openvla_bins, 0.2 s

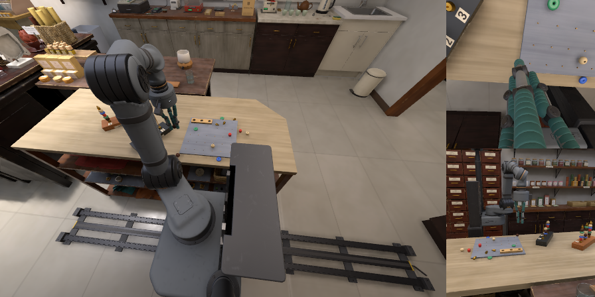R -239 -112 724, 0 59 81, 72 -57 41, 19. Camera 661, 0 -59 -81

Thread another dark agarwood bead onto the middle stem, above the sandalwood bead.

94 116 125 128 128 128 19
